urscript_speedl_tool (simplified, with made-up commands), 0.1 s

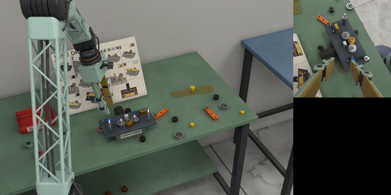R -218 1161 1451, 19 98 -3, -22 1 -98, 58. Base. Camera 1298, -2 61 79, 100 4 0

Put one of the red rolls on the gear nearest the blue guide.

speedl(in_tool([-0.143, 0.062, 0.090, -0.11, 0.01, 0.63]), a=5)
rq_move(172)
set_base([0.000, 0.000, 0.00])
